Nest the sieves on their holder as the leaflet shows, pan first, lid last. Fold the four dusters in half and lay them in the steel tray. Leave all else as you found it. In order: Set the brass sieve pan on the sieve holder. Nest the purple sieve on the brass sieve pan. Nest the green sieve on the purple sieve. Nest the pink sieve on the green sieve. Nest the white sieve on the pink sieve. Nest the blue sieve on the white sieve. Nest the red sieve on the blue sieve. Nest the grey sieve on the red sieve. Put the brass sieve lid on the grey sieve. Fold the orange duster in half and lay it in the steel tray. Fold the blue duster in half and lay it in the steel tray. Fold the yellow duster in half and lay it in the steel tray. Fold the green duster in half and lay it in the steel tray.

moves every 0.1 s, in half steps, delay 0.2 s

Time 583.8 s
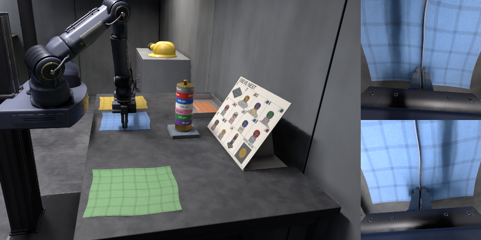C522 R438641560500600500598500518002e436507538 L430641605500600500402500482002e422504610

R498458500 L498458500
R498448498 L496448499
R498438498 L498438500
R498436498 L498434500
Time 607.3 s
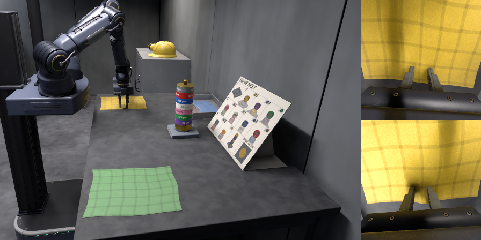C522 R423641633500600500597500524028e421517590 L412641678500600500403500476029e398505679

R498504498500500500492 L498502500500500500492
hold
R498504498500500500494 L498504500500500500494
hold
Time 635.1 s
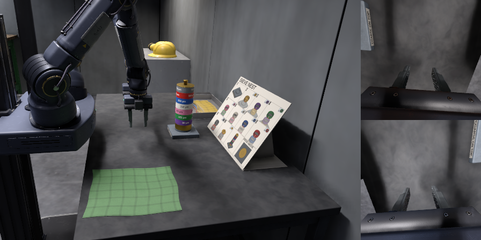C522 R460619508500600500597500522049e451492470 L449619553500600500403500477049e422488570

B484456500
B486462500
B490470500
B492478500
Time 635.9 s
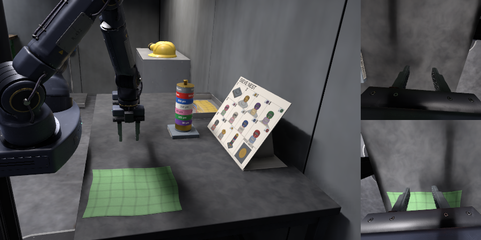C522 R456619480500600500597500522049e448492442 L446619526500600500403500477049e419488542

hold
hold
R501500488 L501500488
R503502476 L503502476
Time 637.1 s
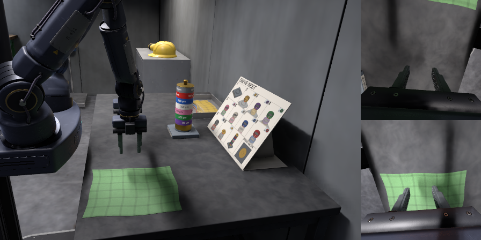C522 R461622458499600500598501521049e450491429 L452622503499600500402499479049e429492526

R516510422 L518508420
R516510422498502498500 L518510420500502500500
R515510423498502498500 L517510424498502500500
R515510423 L517510424498502500500
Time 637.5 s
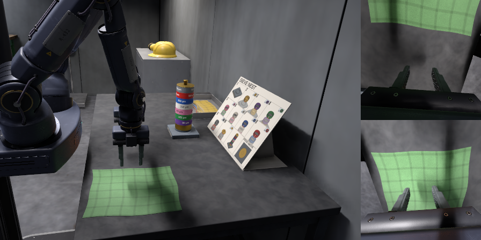C522 R465624442500600500598500520049e452492418 L456624487500600501402500480049e433496514

R516512422500502500500 L518512422
R515516423500502500500 L517518424500502500500
R514528431 L515530432
R511540441498502500500 L514540440500502500500
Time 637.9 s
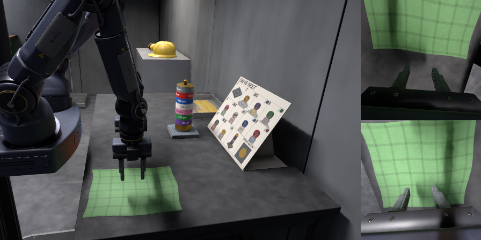C522 R469628425500600501598500518049e452494407 L460627470500600500402500481049e437502504

R508548455 L511546453
R505544470500502500500 L507544471498502498500
R502536482 L504536484498502498500
R500526492 L500528490
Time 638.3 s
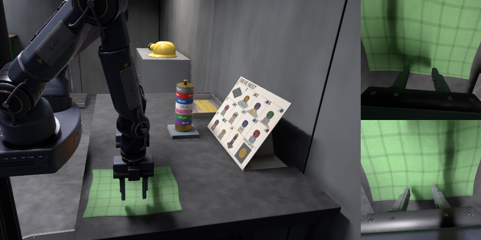C522 R471637415499600500599501517049e458502403 L463637460500600501402500482049e441511495

R498514498 L499514496
R498502500
hold
hold
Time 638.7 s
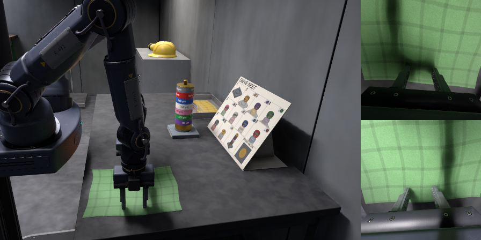C522 R471641414500600500599500517049e461505404 L463640459500600500401500483049e442514492

hold
hold
R499498504
R499498506 L499498504
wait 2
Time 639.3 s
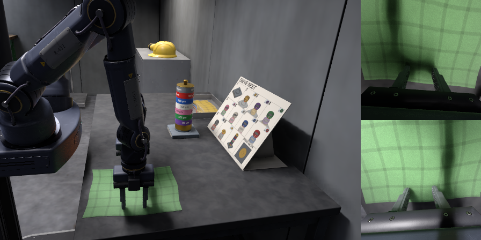C522 R471640414500600500599500517049e461505404 L463640459500600500401500483049e442514492

L498500502
hold
R498500502
R498502502 L498502502
R498504502 L498506502
R498504502 L498506502
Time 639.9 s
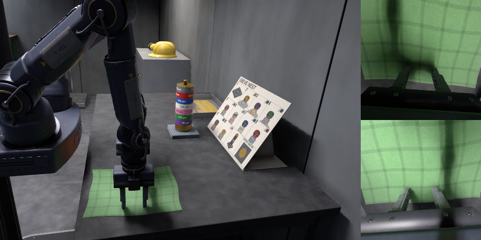C522 R471641414499600500599500517049e461505404 L463641459500600500401500483049e442514492

R498506502 L500504502
L500506502
R498504502500500500500
hold
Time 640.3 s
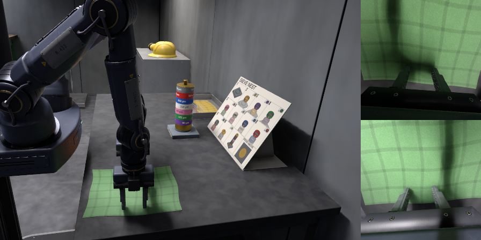C522 R471641414500600500599500517049e462505405 L463641459500600500401500483049e442515492

L500504502
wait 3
R498502502500500500492 L498502502500500500490
L498502502500500500490
L500504502500500500490
R498504502
hold
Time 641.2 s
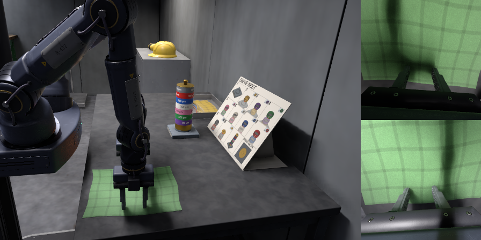C522 R471641414500600500599500517049e462505406 L463641459500600501401500483049e442515492

L498504502
R498502500500500500492 L498504502500500500493
hold
R498504502
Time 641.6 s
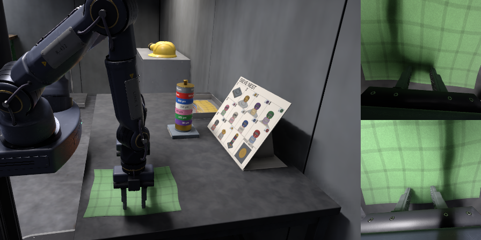C522 R471641414500600500599500517035e462505406 L464641459500600501401500483035e442515492

hold
R498504502500500500492 L498504502498500500490
L498504502498500500490
R498504500500500500497 L498504502500500500500
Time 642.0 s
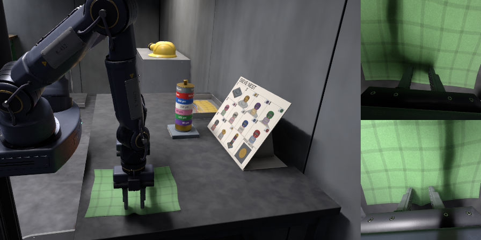C522 R471641414500600500599500517028e462505406 L464641459500600500401500483026e442515492

hold
R498504500500500500492 L498504502500500500490
L498504502500500500490
R500502502500500500492 L498504502500500500490
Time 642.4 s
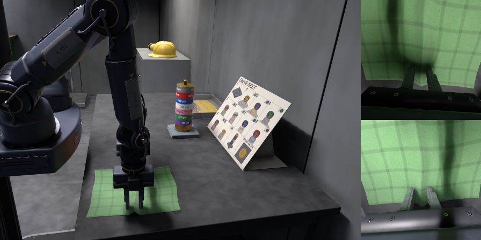C522 R471641414500600500599500517020e462505406 L464641459500600500401500483026e442515492

hold
R498504502502500500495 L498504502500500500490
L498506502500500500492
R498504500500500500497 L498504502500500500492
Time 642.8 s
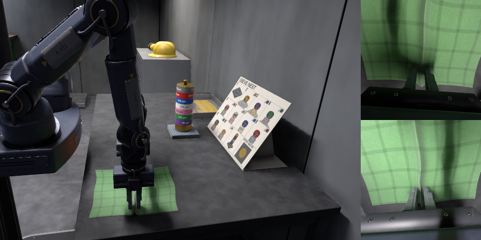C522 R471641414500600500599500517007e462505405 L464641459500600500401500483017e442515492

L498504502500500500492
R498504500500500500497
hold
hold
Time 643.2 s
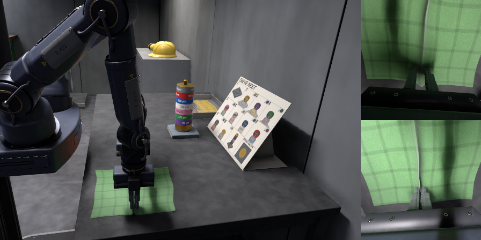C522 R471641414500600500599500517002e462505405 L464641459500600501401500483017e442515492

L498506502498500500495
hold
L498504502500500500500
hold
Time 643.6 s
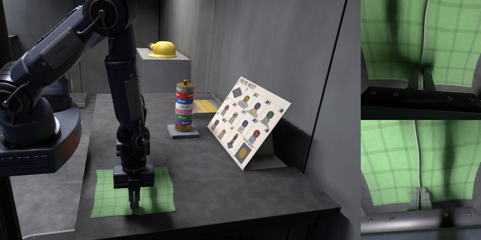C522 R471641414500600500599500517002e462505405 L464641459500600500401500483009e442515493

hold
hold
hold
hold
hold
hold
hold
hold
L498506502
hold
L498504502
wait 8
L498506502
hold
L498504502
hold
hold
hold
hold
hold
hold
hold
L498506502
hold
L498504502
hold
hold
hold
hold
hold
hold
hold
R498494500 L498496502
R498482500 L498484502
R498468502 L498468502
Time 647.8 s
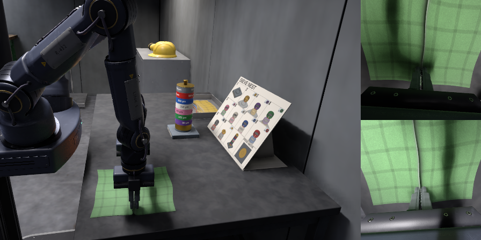C522 R471641414500600500599500517002e461505405 L464641459500600500401500483002e442515492

R496456501 L496456501
R498444502 L498444502
R498434502 L498436502
R497432503 L497432503
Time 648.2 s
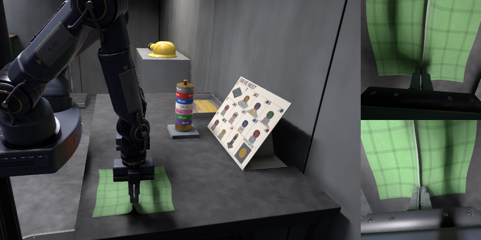C522 R471632414500600500599500517002e454498400 L463633459500600500401500483002e439509495

R496432507 L496430507
R495434513 L495432513
R496434520 L494434519
R494436525 L490436526
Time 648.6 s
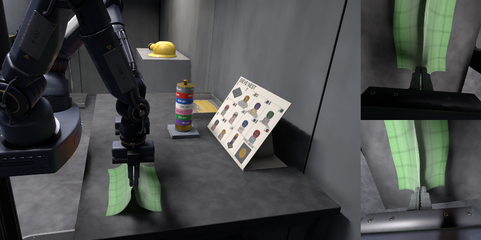C522 R471618416500600500599500517002e442490395 L463618460500600500401500483002e434500502

R492438533 L489440532
R493444541 L489444541500498500500
R491448547500498500500 L487448546
R490454551 L484454552
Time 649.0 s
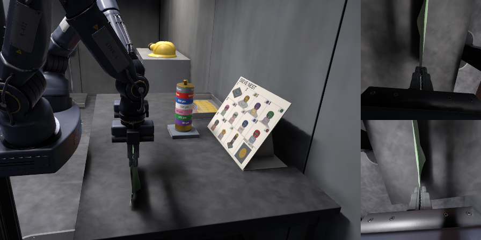C522 R470606422500600500599500517002e432484395 L461606467500600500402500483002e428491510

R488460555500498500500 L483460556
R486466560 L482466560500498500500
R488474563 L482474562
R487480565500498500500 L483480564
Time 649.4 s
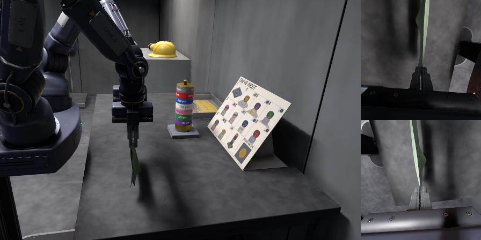C522 R468597433500600500598500518002e428481398 L458597478500600500402500482002e420485521

R485484568 L483486568
R483490568 L483492568502498500500
R483496568 L483496568
R483500568500498500500 L483498568500498500500
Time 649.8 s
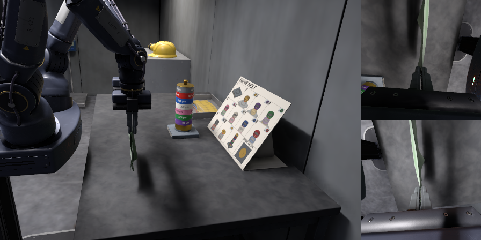C522 R465594447500600500598500519002e430481403 L455594491500600500402500481002e413482530

R485500568 L485498568500498500500
R483498568 L485498568500498500500
R483498568500498500500 L483500568
R483498568 L483500568500498500500
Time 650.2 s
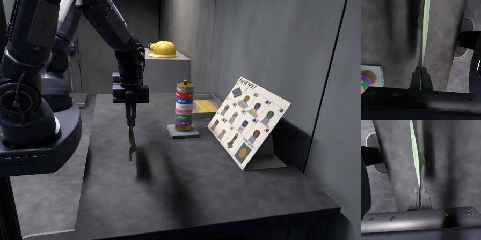C522 R462594461500600499598500520002e436482410 L452594505500600500402500480002e407480538

R485500564 L483498564
R487500557 L485498558
R487500546502498500500 L489500547
R488498534 L492500535502498500500
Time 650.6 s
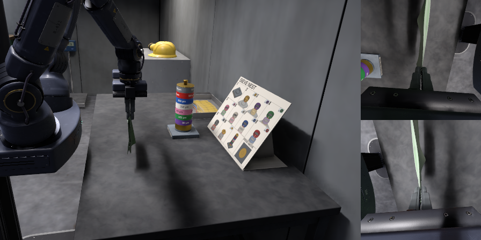C522 R459594475500600499598500521002e440483419 L449594519500600500402500479002e400479544

R492498525 L492500525
L495498513
hold
hold
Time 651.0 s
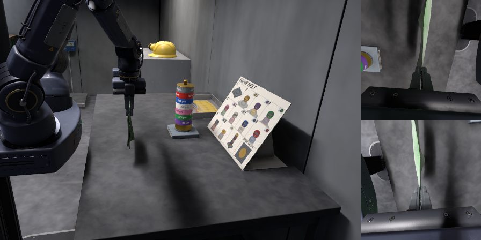C522 R457594480499600500598501521002e441484423 L448594525500600500402500478002e398479546

hold
R498500500
hold
L498500498
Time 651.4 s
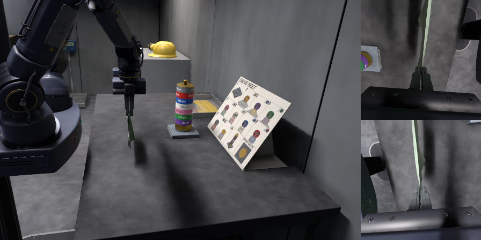C522 R457594480499600500598500521002e441484423 L448594525500600500402500478002e398479546

hold
hold
hold
hold
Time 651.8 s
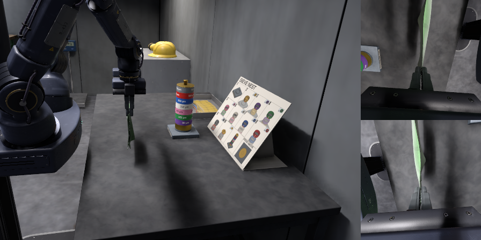C522 R458594480500600500598500521002e441484423 L448594524500600500402500478002e398479546

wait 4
B500501500
B502505500
B505512500
L498498502498500500500 B508521500
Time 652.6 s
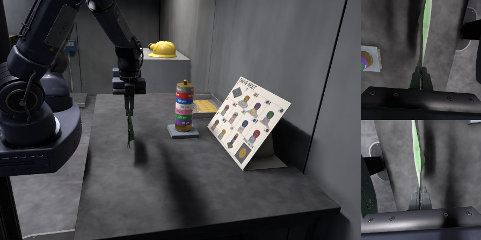C522 R457594481500600500598500521002e441484424 L448594525500600501402500478002e398479547

B510529499
B513536499
R498498502 B515543499
B517549500
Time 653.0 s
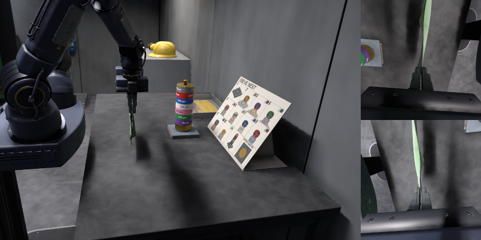C522 R459594493499600500598500521002e443484436 L449594537500600500402500478002e399479559

B519554499
B522560499
B523564499
B524567499
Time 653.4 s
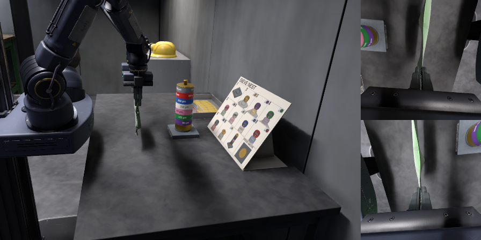C522 R462594516500600500598500521002e445484459 L452594560500600500402500479002e402479582

L498500502 B524567499
B525570499
B524568499
B525568499
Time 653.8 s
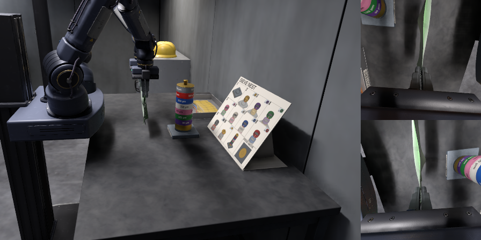C522 R466594546499600500598500521002e449484489 L456594590500600500402500479002e406479612

B524567499
B523564499
B521560499
B520554499
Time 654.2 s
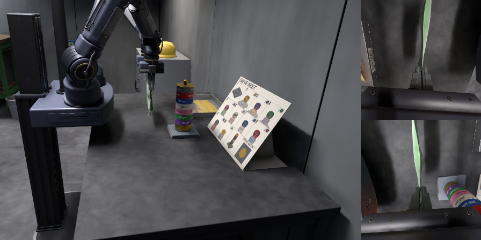C522 R470594575499600500598501520002e452484518 L460594619500600500402500479002e410479641

B518550500
B515542500
B512535500
B510528499
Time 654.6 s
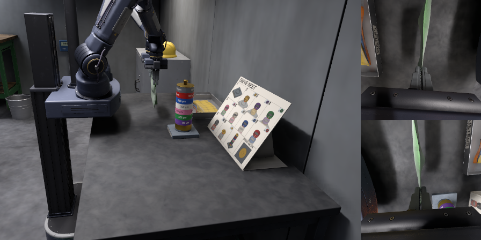C522 R472594597499600500598501520002e455484540 L463594642500600499402500479002e413479664

B508521499
B505513500
hold
hold
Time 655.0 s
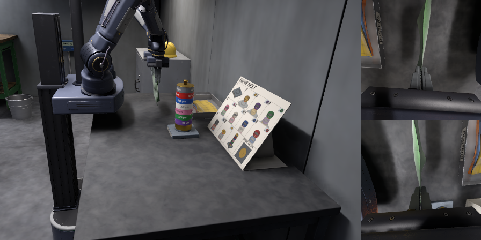C522 R474594607499600500598501520002e456484550 L464594651500600499402500479002e415479673

hold
hold
hold
hold
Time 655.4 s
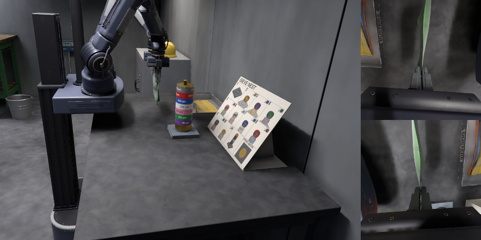C522 R474594606500600500598500520002e456484550 L464594651500600500402500479002e414479673

hold
hold
R506498501 L506498501
R516498503500500498500 L516498503500500498500
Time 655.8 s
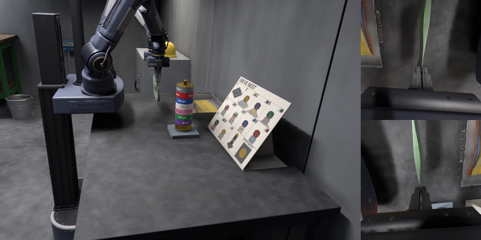C522 R474594607500600500598500520002e456484550 L464594651500600500402500479002e414479673

R526500503501500496500 L525500505501500496500
R534500505501500494500 L534500505501500494500
R543500509502500492500 L543498507502500492500
R553498511502500492500 L553498511502500492500
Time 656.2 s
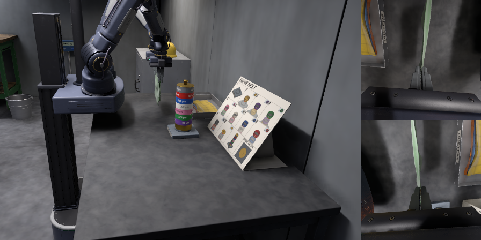C522 R479594608502600501598498520002e458485550 L470594652502600500402502479002e417480673

R565498512502500490500 L563498513502500492500
R571498513502500490500 L570498515502500490500
R577498514503498488500 L574498516503498488500
R574498516503498488500 L574496516503498488500
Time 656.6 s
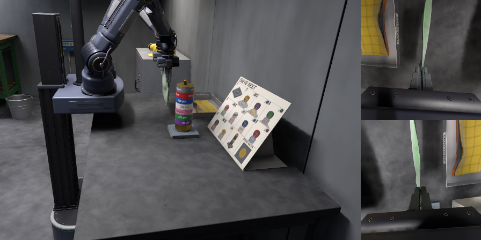C522 R492594611508600502598492520002e462488553 L483594655508600501402508479002e423483673

R577498514503500488500 L577496514504500489500
R577498514503500488500 L575498514504500489500
R577500514503500488500 L575498514503500488500
R572500515503500488500 L574498516502500490500
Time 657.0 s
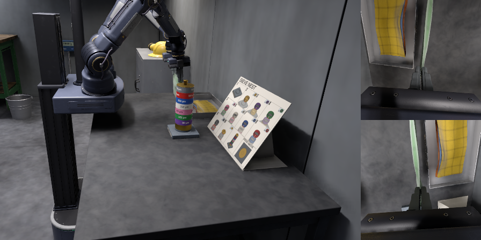C522 R508594614515599504597485521002e466492556 L499594658515599504403516479002e431486672

R572500515502500490500 L572500515502500490500
R574500516502500490500 L572502515503500488500
R575502514503500488500 L574502516503500488500
R574504516503500488500 L574504516503500488500
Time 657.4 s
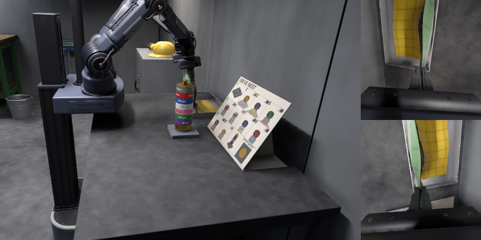C522 R524594618522597505595478520002e472498559 L515594662522597505405523479002e439492672

R574506516503500488500 L572506515503500488500
R574508516503498488500 L574508516503500488500
R572512515503498488500 L572510515503498488500
R572516515503500488500 L572514515503498488500
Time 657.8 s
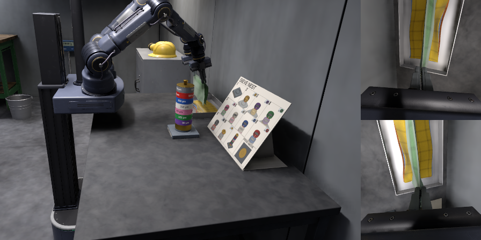C522 R540596621529595507593470521002e477505564 L530596665529595506407530480002e447498672

R572520515503500488500 L570520515503500488500
R568522515503500488500 L568522515503500488500
R559522511502500490500 L559522513502500490500
R553522511502500490500 L553522511502500492500
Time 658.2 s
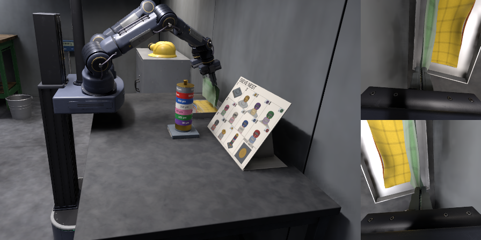C522 R556600625536593508591463520002e482515569 L546600669536593508409537480002e455508671

R543518509502500492500 L543520509502500492500
R535516508502500492500 L535516508502500492500
R524510503 L524510503
R516508501501500496500 L516506501501500496500
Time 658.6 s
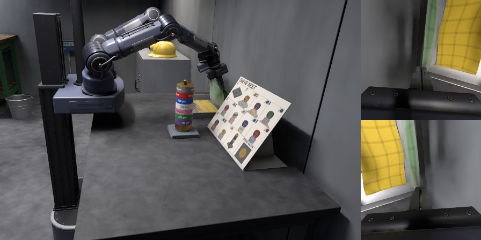C522 R566604627541591509589458520002e485524573 L556605671541591509411542480002e461516670

R508504500 L508504502
hold
R498498500
hold
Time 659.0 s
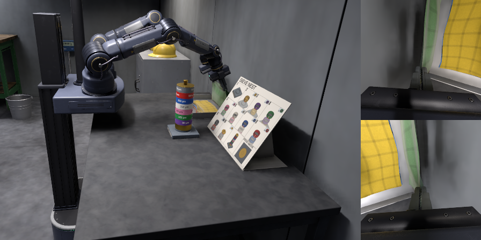C522 R568606627542590509588457520002e486526574 L558606671542590509412543480002e462519670

hold
hold
R497498497
R497498495
